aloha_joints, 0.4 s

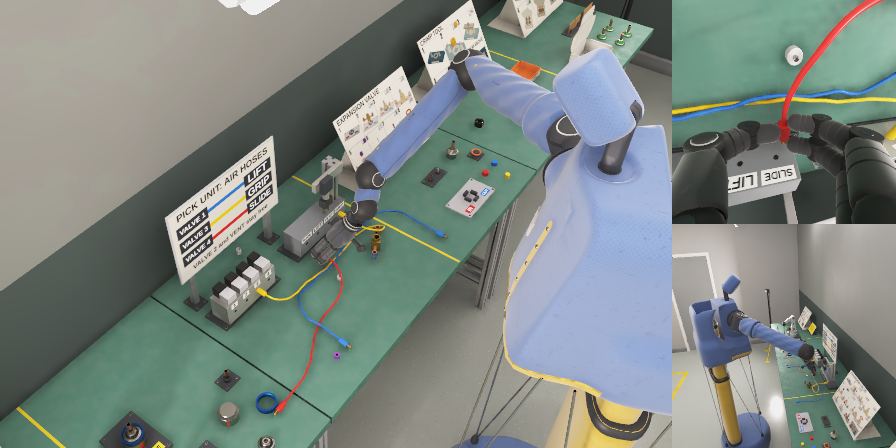R joints 66 60 -103 111 -35 -40 59, 712 -345 45, 47 2 -88, 38 90 23, 7, tips 0 -15 159, 15 13 159, -15 14 161. Torso joints 909. Camera 312 1094 1699, 17 -68 -71, -97 -24 0
[1.153, 1.043, -1.797, 1.938, -0.615, -0.706, 1.023, 0.04, 0.000, -0.015, 0.159, 0.015, 0.013, 0.159, -0.015, 0.014, 0.161, 0.909]

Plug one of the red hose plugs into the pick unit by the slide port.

[1.154, 1.042, -1.798, 1.939, -0.616, -0.710, 1.022, 0.00, 0.000, -0.001, 0.150, 0.015, 0.007, 0.156, -0.015, -0.002, 0.152, 0.909]
